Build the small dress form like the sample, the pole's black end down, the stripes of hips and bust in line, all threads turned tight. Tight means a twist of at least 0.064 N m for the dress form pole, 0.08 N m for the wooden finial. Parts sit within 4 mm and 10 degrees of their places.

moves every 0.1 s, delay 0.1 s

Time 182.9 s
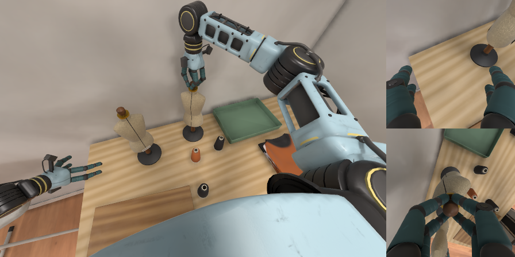C555 R500586368500600500567500425002t519491631i519509631m481510632r481491632e561546323 L384636295514571570598500481112t519573627i519427627m481427627r481573627e377541205 E481555

Rt500506498i500491496m500490496r500510496
Rt500511495i500484492m500482492r500517492
Rt500513494i500480490m500479490r500520489
hold
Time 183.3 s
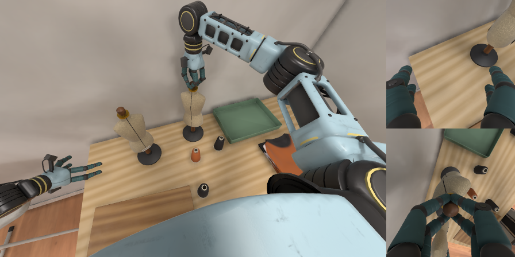C555 R500586368500600500567500425000t519494630i519506631m481506630r481494631e561546323 L384636295514571570598500481112t519573627i519427627m481427627r481573627e377541205 E481555

R501499499500506500500r500519490
R501499499500517500500
R501499499500533500500e498497500
R502499499500550500500
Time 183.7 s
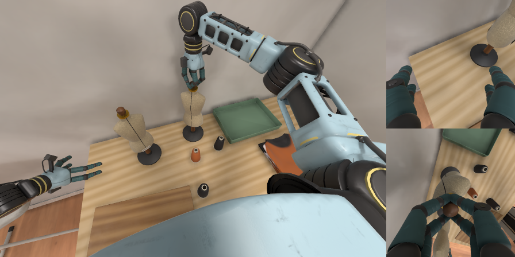C555 R500586368500600500559500419000t519494630i519506630m481506630r481494631e561546323 L384636295514571570598500481112t519573627i519427627m481427627r481573627e377541205 E481555

R502499499500563500500
R502499499500570500500
R501499499500573500500e498499500
R502499499500574500500
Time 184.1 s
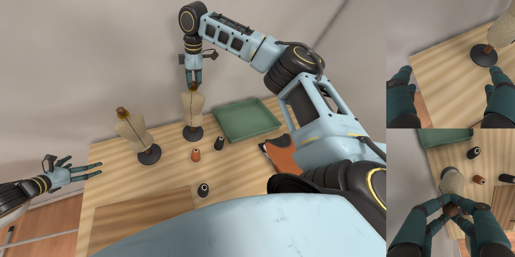C555 R500586368500600500506500400000t519494630i519506630m481506630r481494631e561545323 L384636295514571570598500481112t519573627i519427627m481427627r481573627e377541205 E481555

R502499499500574500500
R502499499500574500500
R501499499500574500500e499499499
R501499499500574500500
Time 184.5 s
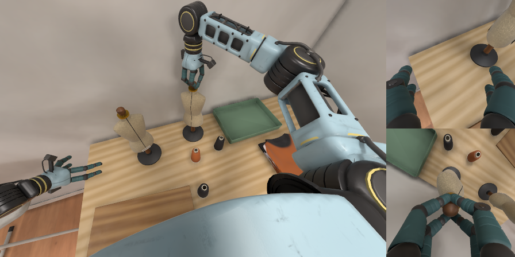C555 R500586368500600500432500427000t519494630i519506630m481506630r481494631e561545323 L384636295514571570598500481112t519573627i519427627m481427627r481573627e377541205 E481555

R502499499500574500500
R502499499500573500500
R502499499500573500500e498499500
R501500499500574500500
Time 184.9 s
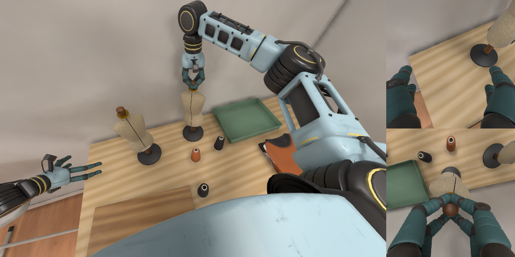C555 R500586368500600500400500509000t519494630i519506630m481506630r481494631e561545323 L384636295514571570598500481112t519573627i519427627m481427627r481573627e377540205 E481555

R502499499500574500500
R502499499500574500500
R502499499500574500500e498499500
R501500499501574500500
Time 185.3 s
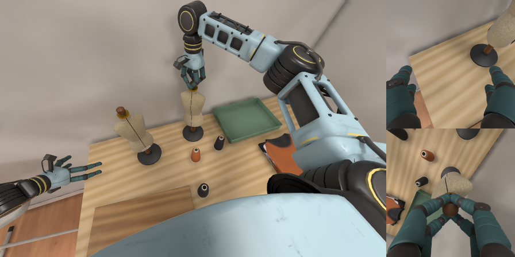C555 R500586368501600500430501572000t519494630i519506630m481506630r481494631e561545323 L384636295514571570598500481112t519573627i519427627m481427627r481573627e377540205 E481555

R501500499501574500500
R501499499501574500500
R502499499500574500500e500499499
R502500499500574500500
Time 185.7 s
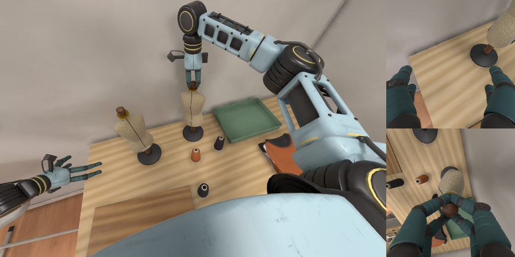C555 R500586368501600500514500599000t519494630i519506630m481506630r481494631e560545323 L384636295514571570598500481112t519573627i519427627m481427627r481573627e377540205 E481555

R502500499500574500500
R501499499500574500500
R501500499500574500500e500499499
R501500499500573500500
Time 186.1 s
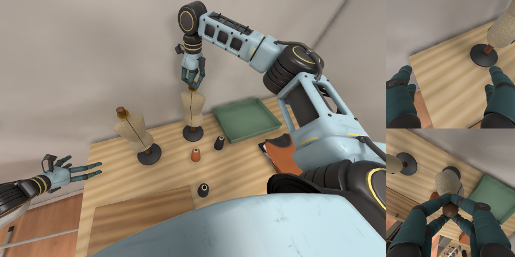C555 R500586368500600499582500557000t519494630i519505630m481506630r481494631e560545323 L384636295514571570598500481112t519573627i519427627m481427627r481573627e377540205 E481555

R502499499501567500500
R501499499500557500500
R501499499500541500500
R501500499500524500500
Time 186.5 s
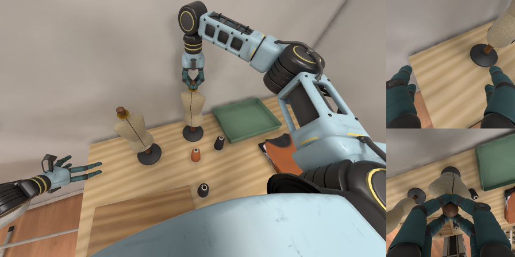C555 R500586368500600499599500490000t519494630i519505630m481506630r481494631e561545323 L384636295514571570598500481112t519573627i519427627m481427627r481573627e377540205 E481555

hold
hold
hold
hold
